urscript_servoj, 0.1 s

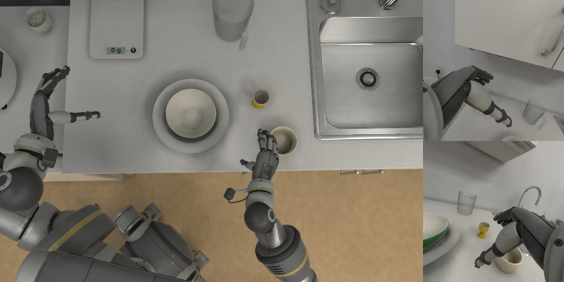R joints 91 36 -61 123 -147 60 -105, 651 32 1041, 26 55 -79, 89 19 42, 81, tips 13 -11 103, 18 88 105, 3 90 106, -10 90 102, -23 87 86. L joints 62 117 26 137 84 -96 133, 446 337 1330, 84 -6 -54, -19 -97 -18, 81, tips 13 10 103, 18 -89 104, 3 -89 105, -11 -90 102, -24 -88 86. Torso joints 160. Camera 482 36 1946, 11 10 -99, 69 -72 1
servoj([1.5823, 0.6311, -1.0662, 2.1393, -2.5603, 1.0521, -1.8340]) # right
rq_move(0) # right
set_thumb([0.013, -0.011, 0.103]) # right
set_index([0.018, 0.088, 0.105]) # right
set_middle([0.003, 0.090, 0.106]) # right
set_ring([-0.010, 0.090, 0.102]) # right
set_little([-0.023, 0.087, 0.086]) # right
servoj([1.0801, 2.0358, 0.4485, 2.3995, 1.4592, -1.6719, 2.3296]) # left
rq_move(0) # left
set_thumb([0.013, 0.010, 0.103]) # left
set_index([0.018, -0.089, 0.104]) # left
set_middle([0.003, -0.089, 0.105]) # left
set_ring([-0.011, -0.090, 0.102]) # left
set_little([-0.024, -0.088, 0.086]) # left
set_torso([0.160])

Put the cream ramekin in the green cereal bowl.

servoj([1.5783, 0.6367, -1.0336, 2.1267, -2.5590, 1.1503, -1.7385]) # right
set_thumb([0.013, -0.011, 0.104]) # right
set_index([0.018, 0.089, 0.105]) # right
set_middle([0.004, 0.089, 0.105]) # right
set_little([-0.023, 0.088, 0.085]) # right
